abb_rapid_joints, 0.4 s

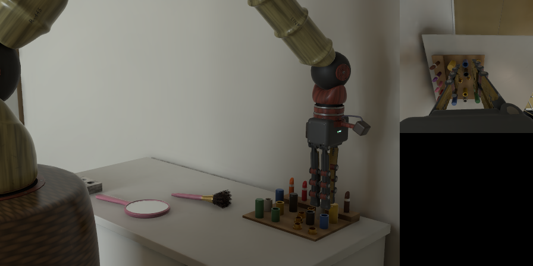R joints 17 40 27 67 0 46 -111, 698 -205 82, 0 0 -100, -100 -6 0, 27. Torso joints 248. Base. Camera -308 -874 477, 67 71 -21, 73 -69 -1
MoveAbsJ [17.2,40.0,26.7,67.1,0.0,46.0,-110.8], vmax, fine, tool0;
g_MoveTo 27.4;
Set_torso [247.8];
Set_base [0.0,0.0,0.0];

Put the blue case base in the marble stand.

MoveAbsJ [17.2,40.2,27.0,67.1,0.3,45.1,-111.5], vmax, fine, tool0;
Set_base [-0.1,0.0,0.0];
